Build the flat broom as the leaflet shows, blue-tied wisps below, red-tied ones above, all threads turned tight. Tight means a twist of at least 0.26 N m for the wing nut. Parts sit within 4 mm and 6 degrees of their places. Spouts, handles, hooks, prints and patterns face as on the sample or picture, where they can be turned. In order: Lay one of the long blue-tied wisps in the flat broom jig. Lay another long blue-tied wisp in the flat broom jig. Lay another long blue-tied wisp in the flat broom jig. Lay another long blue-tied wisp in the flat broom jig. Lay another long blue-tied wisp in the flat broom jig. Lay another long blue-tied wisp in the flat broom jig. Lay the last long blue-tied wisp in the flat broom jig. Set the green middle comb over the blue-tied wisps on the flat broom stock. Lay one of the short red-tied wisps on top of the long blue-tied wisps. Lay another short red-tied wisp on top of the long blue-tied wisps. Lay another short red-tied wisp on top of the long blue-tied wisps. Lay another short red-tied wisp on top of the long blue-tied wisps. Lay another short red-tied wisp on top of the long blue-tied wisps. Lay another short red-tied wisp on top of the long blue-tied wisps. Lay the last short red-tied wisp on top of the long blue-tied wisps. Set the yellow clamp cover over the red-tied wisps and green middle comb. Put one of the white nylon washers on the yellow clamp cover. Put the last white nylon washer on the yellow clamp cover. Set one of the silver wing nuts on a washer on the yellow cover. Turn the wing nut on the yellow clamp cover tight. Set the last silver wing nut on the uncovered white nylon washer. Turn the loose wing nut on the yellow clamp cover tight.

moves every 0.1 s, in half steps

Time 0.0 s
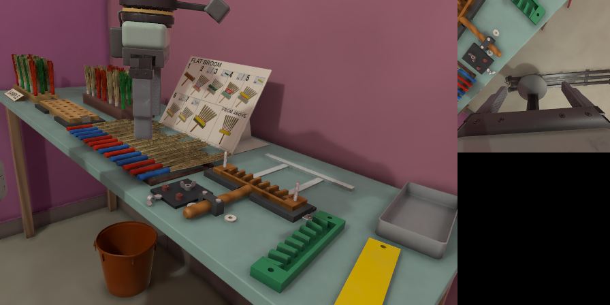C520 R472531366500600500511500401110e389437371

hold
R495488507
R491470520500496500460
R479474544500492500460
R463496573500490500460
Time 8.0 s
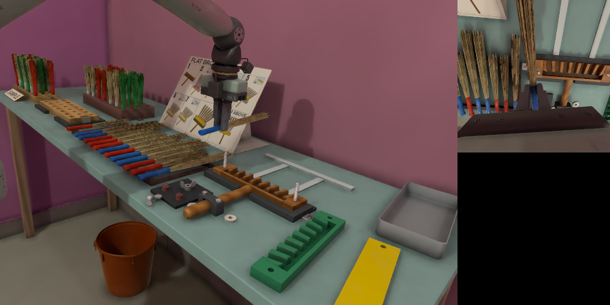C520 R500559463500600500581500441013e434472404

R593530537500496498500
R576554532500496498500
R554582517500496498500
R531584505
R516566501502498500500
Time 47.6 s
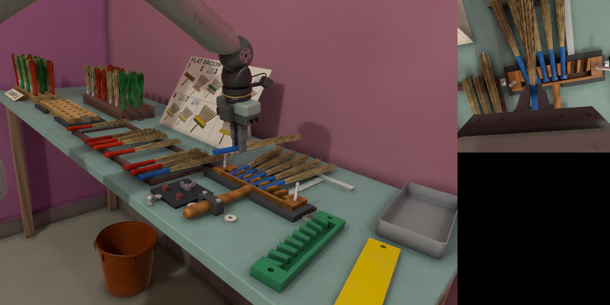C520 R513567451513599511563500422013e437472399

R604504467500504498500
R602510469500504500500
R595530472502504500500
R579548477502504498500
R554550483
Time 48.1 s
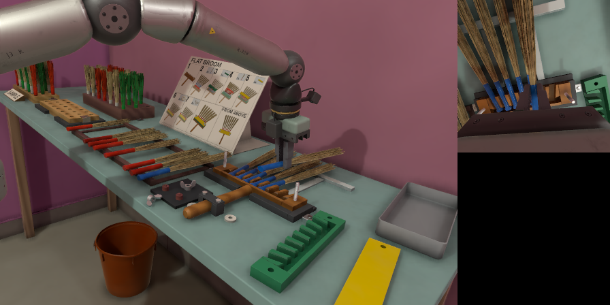C520 R539574442513599511560501420013e451498399

R529542491500502498500
R512524498
hold
hold
hold
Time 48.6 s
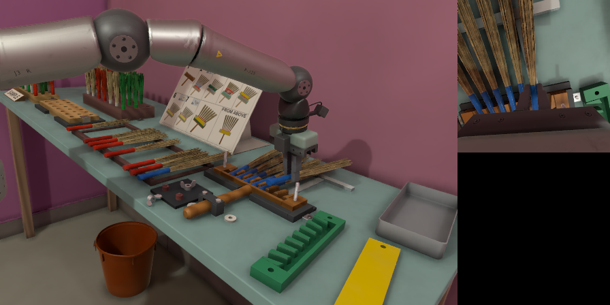C520 R543580441514599510559500419013e453505399

R500516500
R500530500
R502534500
R500528500500500500510
R500518500500500500506
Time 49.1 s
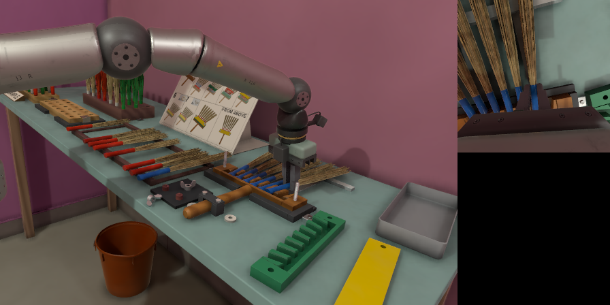C520 R543587441514599510559500419019e454509400

hold
hold
R500496500
R498478498
R489458498
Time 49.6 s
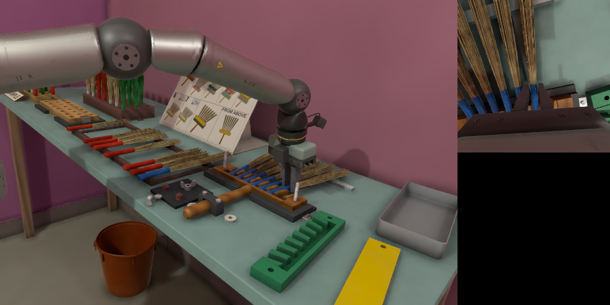C520 R543585441514599510559500419019e454508399

R464448502502498498500
R436450507502496498507
R413464510502496498500e454388479
R403488514502496498500e452404482
R399498513502494500500e450418490
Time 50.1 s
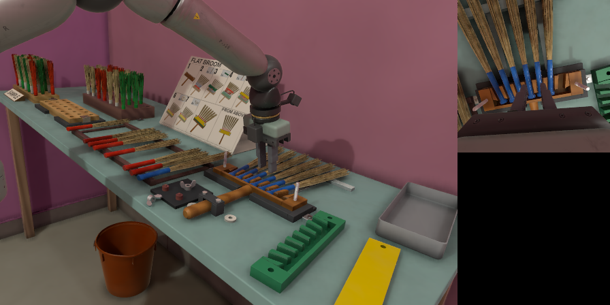C520 R525575443516598512562500421026e444480395

R399498513500494500500e449428496
R399498513500496500500
R399498513502496500500
R399498513502494498500
R399498515502494498500
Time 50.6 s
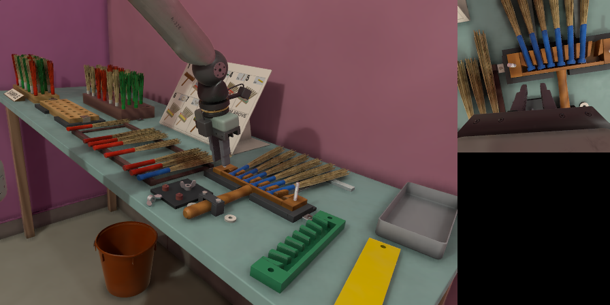C520 R496574447518597515565500424026e429462394

R399498515502494500500
R401498512502494500500
R403500512502496500500
R409506513502496500500
R431512509
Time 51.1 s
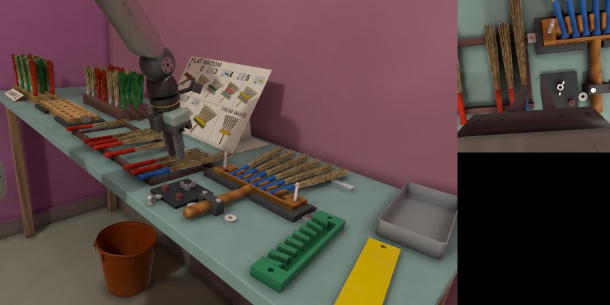C520 R469575450518597518569500428026e414452396

R456516505500498500500
R480512503500498500500
R494504501
hold
hold
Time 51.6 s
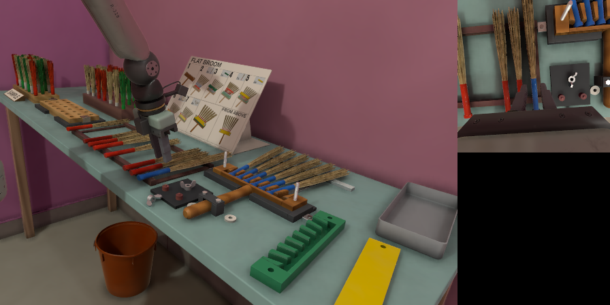C520 R463577451518597518570500428026e412451398

R502512500
R502528502500502500500
R503534504
R503534504
R505530503
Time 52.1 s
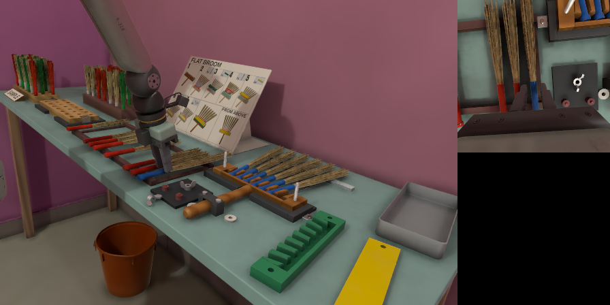C520 R464585451518597518569500428026e415454401

R505524503
hold
R500502500
R500500500500500500475
hold
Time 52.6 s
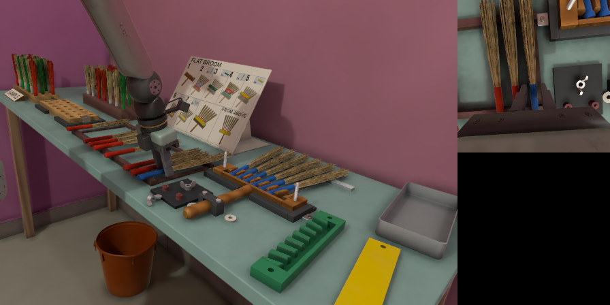C520 R464587452518597518569500428014e417456403

hold
hold
R500496500
R500476500
R504454499
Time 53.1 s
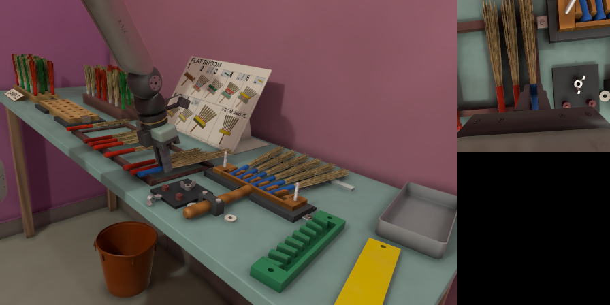C520 R464583452518597518569500428013e416455402

R520432497500504500500
R541420491500506500500
R567434487500506500500
R588458483500506500500
R598482482500506500500
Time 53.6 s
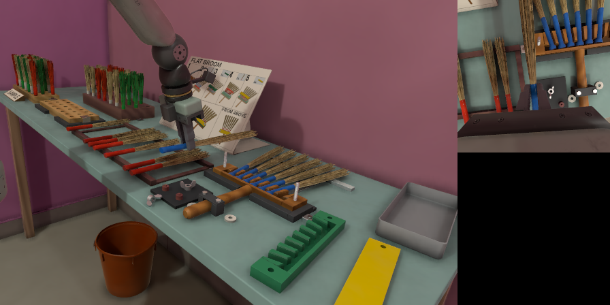C520 R481567449519597516565500424013e416452394

R600496479502506500500
R604502481502506498500
R604502481500506498500
R604502479500506498500
R604502479500506500500
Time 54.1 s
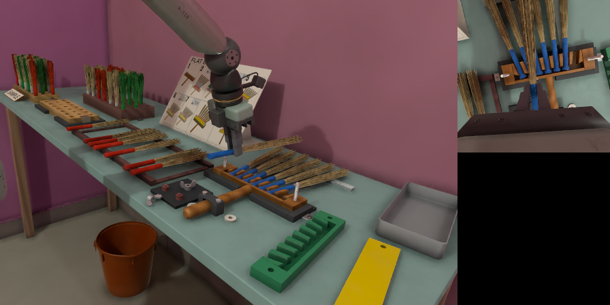C520 R510567443520597516561500421013e431463392

R602502479500506500500
R602502481500506498500
R602504479500506498500
R600512481502506498500
R592530483502508498500
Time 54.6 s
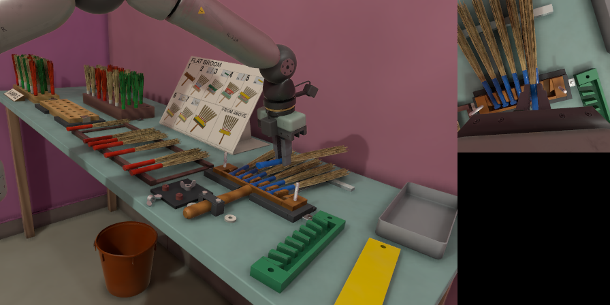C520 R538570438521597514556500417013e446483393

R579548485500506498500
R551552492500504498500
R528542495500504498500
R512520498
hold
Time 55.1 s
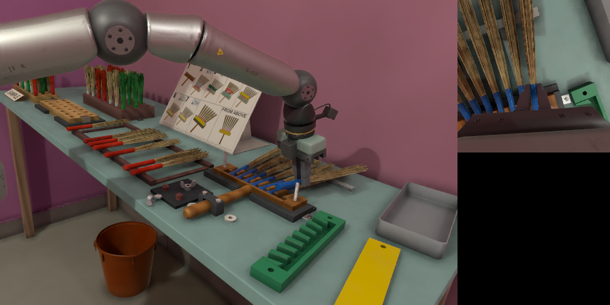C520 R548580436522597513553500415013e454502395

hold
hold
hold
R500516502
R500530502
R500534500
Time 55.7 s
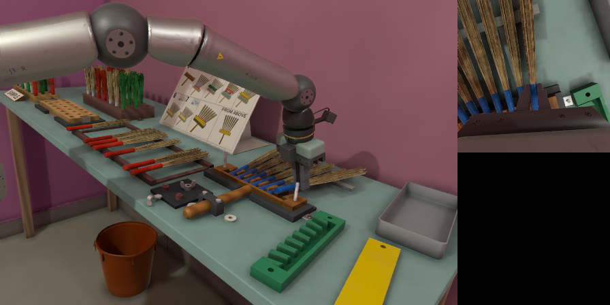C520 R548583436522597513553500415013e454504395

R500528500502500500510
R500518500502500500506
hold
hold
R498496500
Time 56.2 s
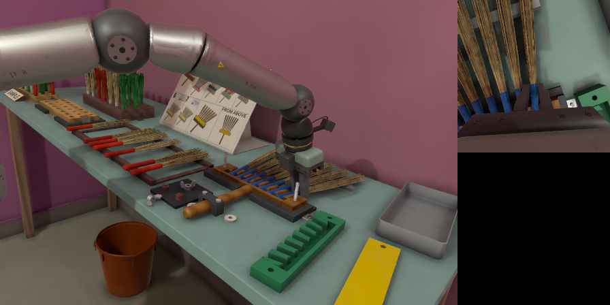C520 R548587436522597514553500415019e455506395

R495480497
R490456489498500500500
R488434474497494505500
R486428454495488509540
R486444429494484511540
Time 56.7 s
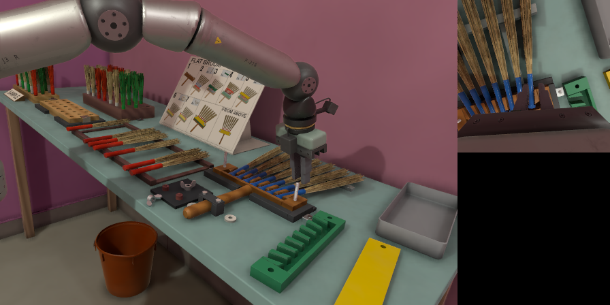C520 R546574430518597513557500418031e453496391

R483468412492484511540
R482488402491484510513
R481498398491484510500
R483500397491486510500
R483502397491486510500
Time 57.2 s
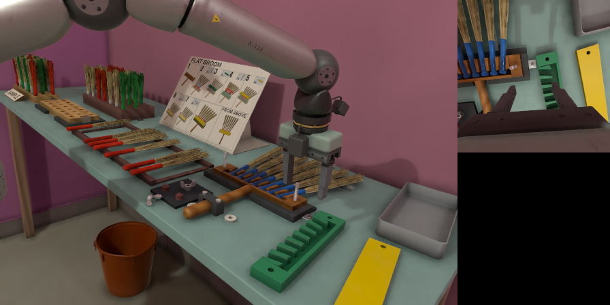C520 R541570403508599507569500427072e452489377

R482514404491484510500
R484528414491484510500
R490536439493488507500
R494532464494494503500
R497520484496496503500
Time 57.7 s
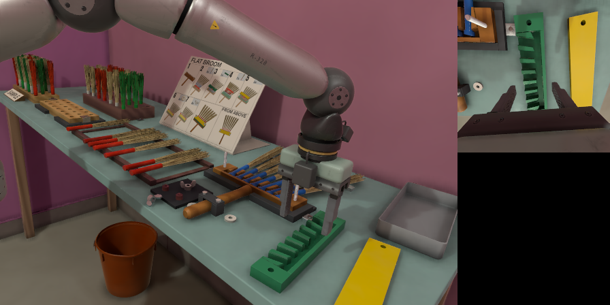C520 R537577383500600501577500436072e452490369

hold
hold
hold
R500518500
R500538500
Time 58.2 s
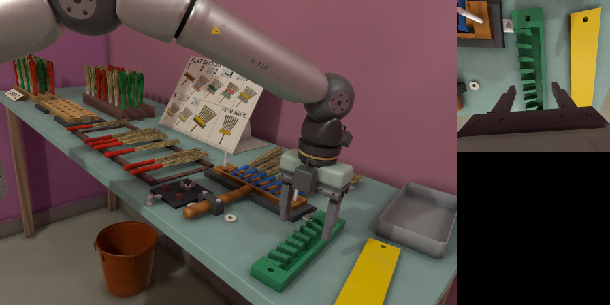C520 R537579382500600500578500437072e453491369

R498544500
R498538500
R500532500
R500528500
R500516500
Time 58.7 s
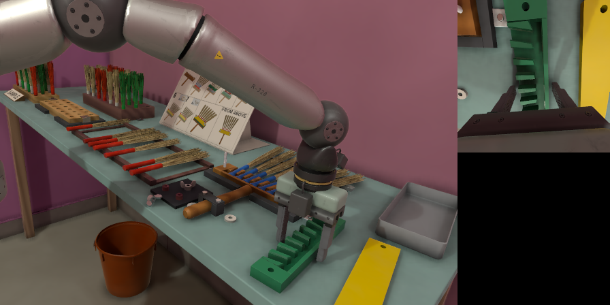C520 R537589382499600500578500437072e455496369

hold
hold
R500500500500502500460
R500500500500502500460
R500500500500500500460
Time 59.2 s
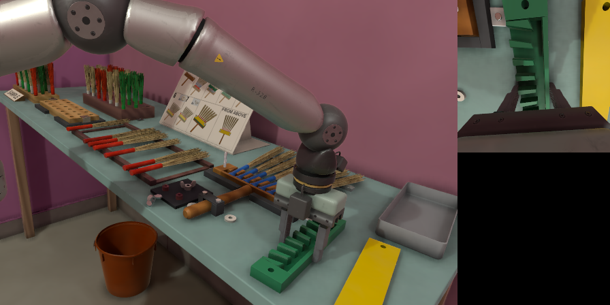C520 R537590382500600500577500436058e455496369

R500500500500500500490
R500496500500500500490
R500476500500500500490
R500452502500502498500
R497442509500516498500
R495444517500530500500
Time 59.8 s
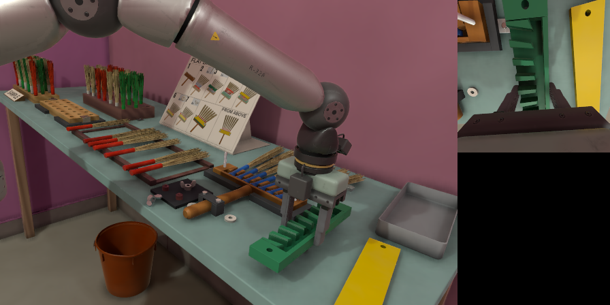C520 R537580383500600500571500430058e453491370

R494452523500536502500
R492460528500538500500
R491466534500538500500
R488472540500538500500
R487480547500538500500
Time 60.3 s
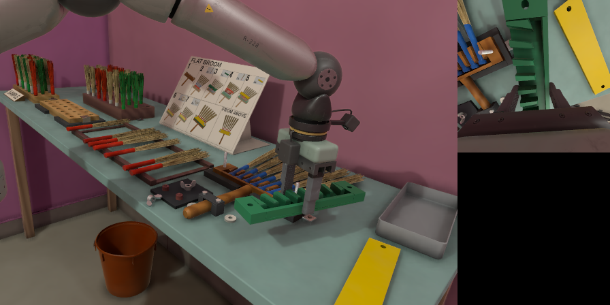C520 R534571393500600500541500409058e450485376

R486486549500536500500
R484492553500536500500
R485496555500538500500
R483496558500538500500
R483496556500536500500e492494528
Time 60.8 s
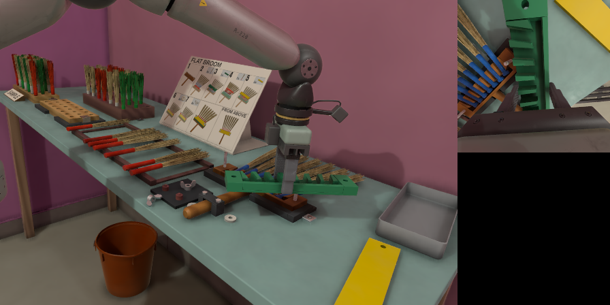C520 R530569408500600500505500400058e447482386

R483496558500536500500
R485496557502536500500
R485494557500538500500
R485494557500538500500
R483496558500536500500
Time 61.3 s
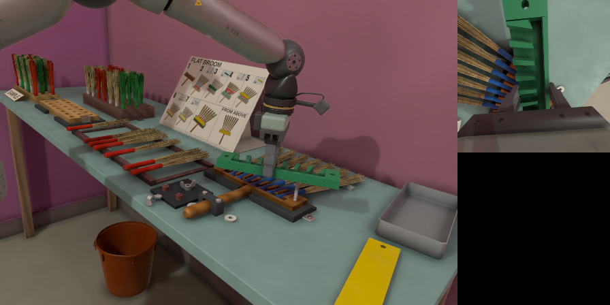C520 R525568424500600500469500405058e444481395

R483496556500536500500
R483496556500538498500
R483498558500538500500
R485502555500536500500
R488508549500534500500
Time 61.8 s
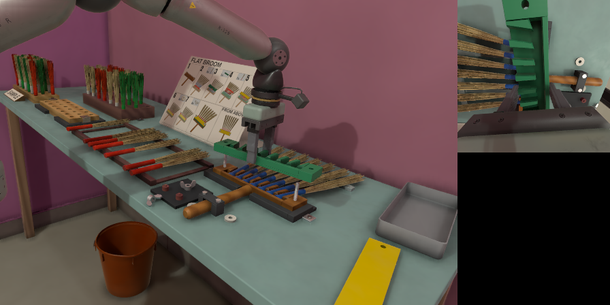C520 R520568440500600500438500422058e441483405

R490512538500528500500
R492512526500518500500
R498506511500510498500
R498500502
hold
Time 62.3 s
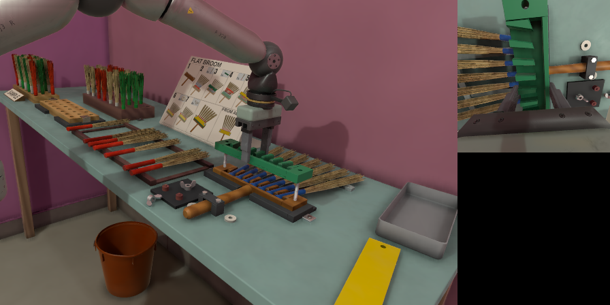C520 R519570444500600500428500430058e440484409

hold
R500506500
R500512500500498500500
R500514500
R500514498
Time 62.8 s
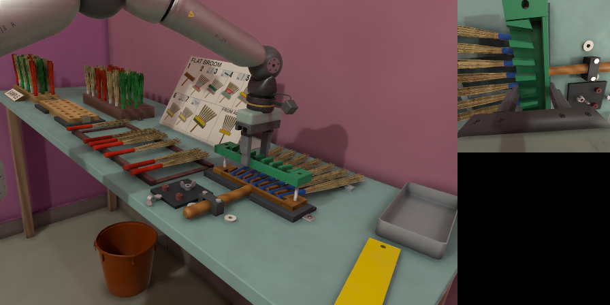C520 R519573444500600500429500430058e441485409

R500520498
R500526500
R500530500
R500530500
R500528500
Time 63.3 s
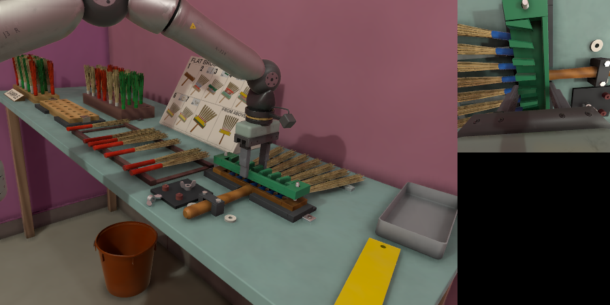C520 R519580444500600500429500430058e442488410

R500526500500500500525
R500516500
hold
hold
R500496500
R500476500
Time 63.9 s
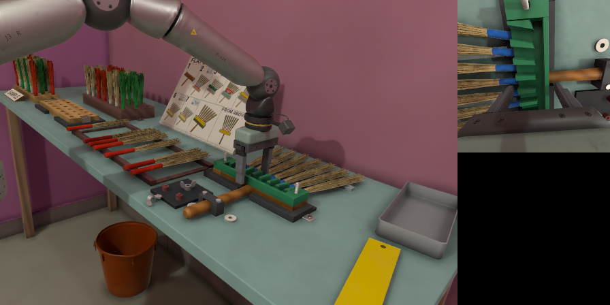C520 R519583444500600500429500430083e443490410

R496454503500498500500
R474438516500486502500
R451436534500472502460
R431458548500468500460
R416486556500468502460
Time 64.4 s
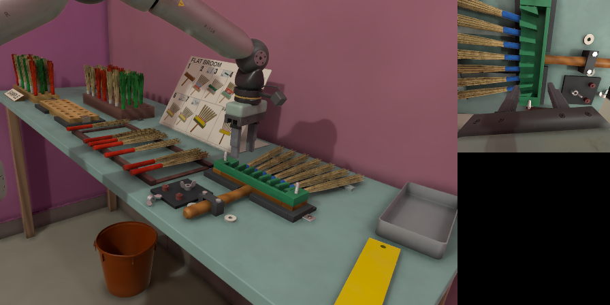C520 R509569451500600500442500419042e435478411

R413500561500468502483
R413500561500468502500
R413502561500470502500
R413502561500470500500
R411502561500468500500
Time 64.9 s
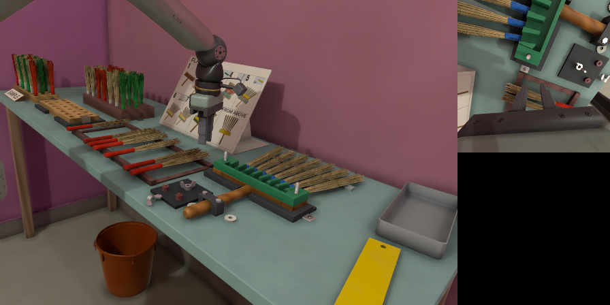C520 R485569468499600500469500405025e424469416

R413502561500468502500
R413502561500470502500
R412502559500470502500
R412502559500468502500
R415502561500468502500
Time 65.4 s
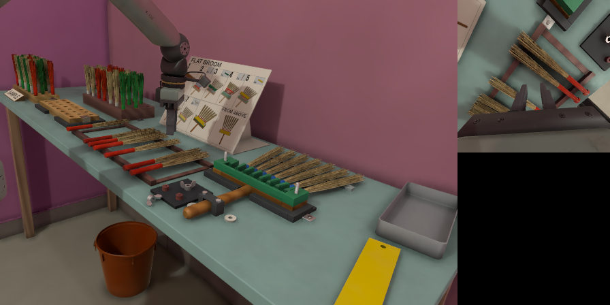C520 R460570485498600500500500400025e414466422

R413502561500470502500
R412502559500470502500
R413502561500468502500
R413502561500468500500
R412502559500470500500
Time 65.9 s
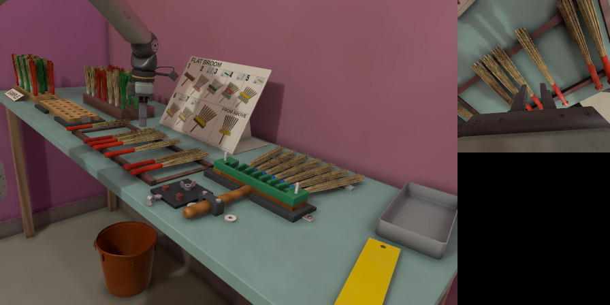C520 R435570502497600499530500405025e406467430

R412502559500470502500
R415502561500468502500
R415502561500468500500
R413502561500470500500
R412502559498470500500
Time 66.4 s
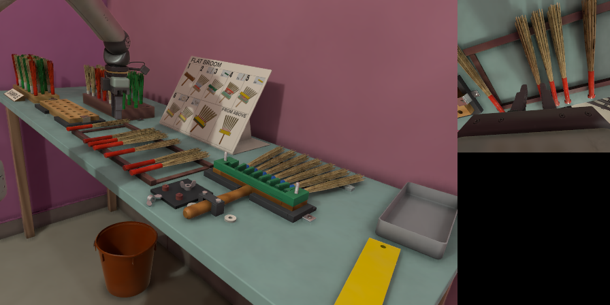C520 R410571518497600498557500418025e397473440

R412502559500468502500
R413504561500468502500
R416512558500470500500
R422520554500470500500
R445526537500476500500
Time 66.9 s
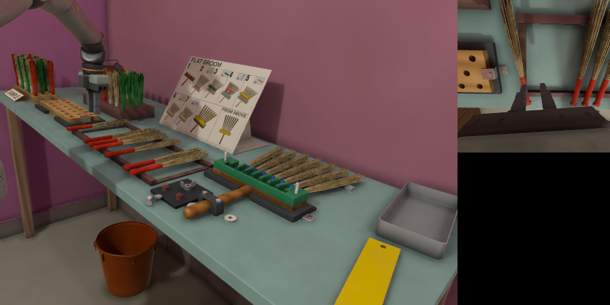C520 R387573534497600496579500439025e387485451

R469530523500484500500
R486520511500492502500
hold
hold
hold
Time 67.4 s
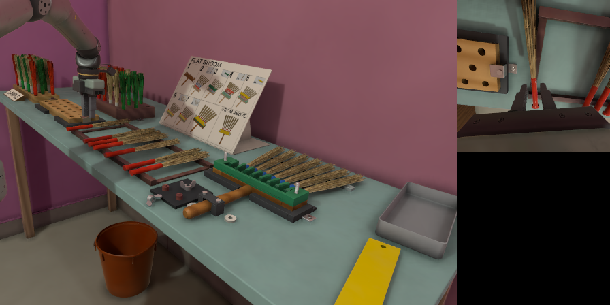C520 R382578537497600496583500445025e385490454

hold
R500512498
R500526498500502500500
R500534498500504500500
R497536496500504500500
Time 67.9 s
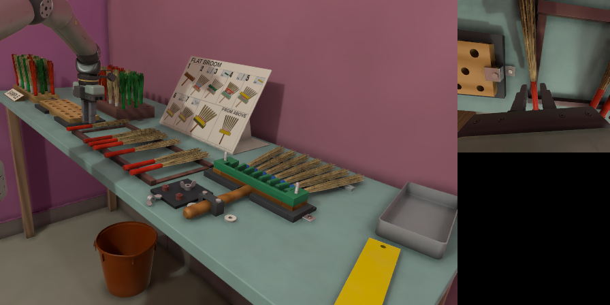C520 R382583537497600496582500443025e385491455

R497530496
R500522500
R500512500
hold
hold
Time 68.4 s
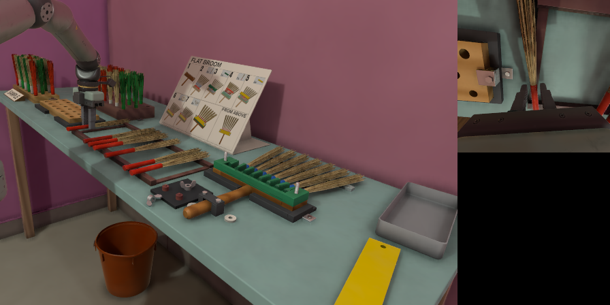C520 R382587537497600496582500443025e385493456

R500500500500500500475
hold
hold
hold
R500496500
R500478500
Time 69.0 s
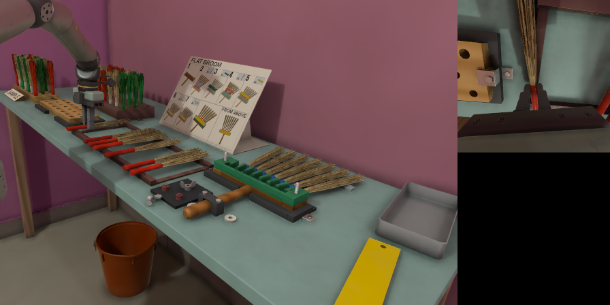C520 R382587537497600496582500443013e385493456

R504454499
R517430491
R531418481e521448468
R553428465500500498500e532444460
R570448456
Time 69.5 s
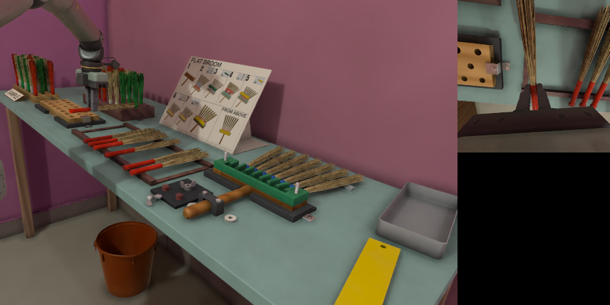C520 R389570532497600496582500443013e389482449

R579472448500500500500
R584490444
R586498441502498500500
R586500441
R586500441
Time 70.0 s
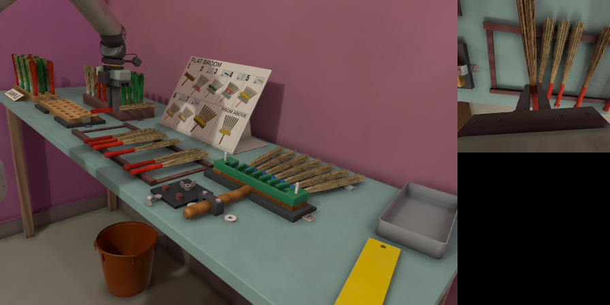C520 R412566517498600497582501443013e401471436

R586500441
R586500441
R586500441500500498500
R586500443
R586500443
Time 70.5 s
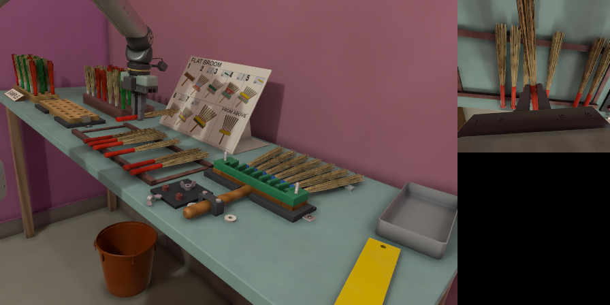C520 R437566501498600497583500444013e411467426

R586500441
R586500441502500500500
R586500441
R586500441500500498500
R586500443500500498500
